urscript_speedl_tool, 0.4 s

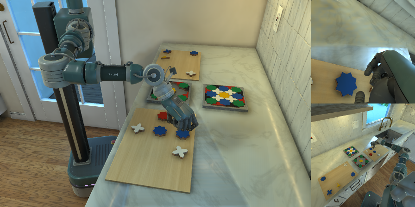R 85 555 641, -1 100 -1, 85 0 -53, 20, tips 17 23 106, 17 71 107, 6 44 74, -10 40 67, -21 39 60. Base. Camera 610, -1 57 82, 100 1 0

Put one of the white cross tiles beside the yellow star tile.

speedl(in_tool([-0.141, 0.069, 0.036, 0.00, 0.00, 0.00]), a=5)
rq_move(201)
set_thumb([0.000, 0.000, 0.000])
set_index([0.000, 0.000, 0.000])
set_middle([0.000, 0.000, 0.000])
set_ring([0.000, 0.000, 0.000])
set_little([0.000, 0.000, 0.000])
set_base([0.000, 0.000, 0.000])
